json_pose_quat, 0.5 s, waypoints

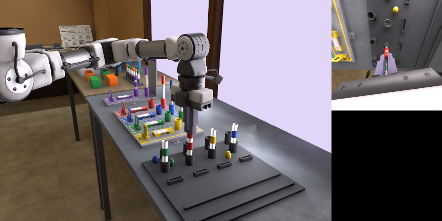R 627 -233 922, 0 0 -100, 3 -100 0, 8. Base. Camera 147 -703 1239, 60 72 -36, 77 -64 -1
{"arm": {"position": [0.627, -0.233, 0.922], "rotation": [0.000, 1.000, 0.014, 0.002], "gripper": 0.008}, "base": [0.000, 0.000, 0.000]}

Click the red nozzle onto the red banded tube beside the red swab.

{"arm": {"position": [0.627, -0.232, 0.906], "rotation": [0.000, 1.000, 0.014, 0.001], "gripper": 0.000}}
